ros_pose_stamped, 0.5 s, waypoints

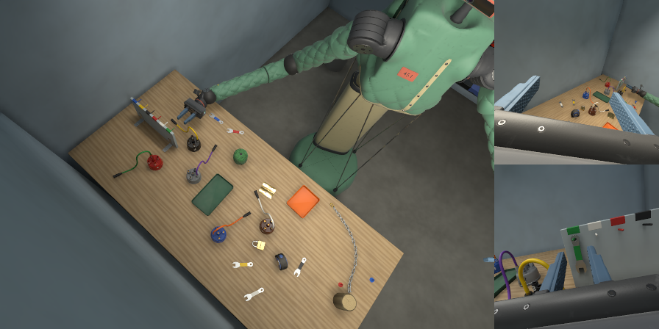R 410 -925 924, 94 -32 14, -32 -95 0, 33. L 841 263 1396, 28 -96 -7, -96 -27 -6, 110. Camera 1075 -486 2239, -38 -4 -93, -30 95 8
right_pose: {position: {x: 0.4105, y: -0.9252, z: 0.9241}, orientation: {x: 0.649, y: -0.105, z: 0.744, w: 0.123}}
right_gripper: {position: 0.0333}
left_pose: {position: {x: 0.8413, y: 0.2626, z: 1.3962}, orientation: {x: 0.570, y: -0.459, z: 0.558, w: 0.392}}
left_gripper: {position: 0.1100}

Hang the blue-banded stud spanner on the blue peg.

right_pose: {position: {x: 0.3745, y: -0.8842, z: 0.9294}, orientation: {x: 0.712, y: -0.288, z: 0.592, w: 0.242}}
left_pose: {position: {x: 0.8422, y: 0.2621, z: 1.3960}, orientation: {x: 0.570, y: -0.458, z: 0.558, w: 0.392}}
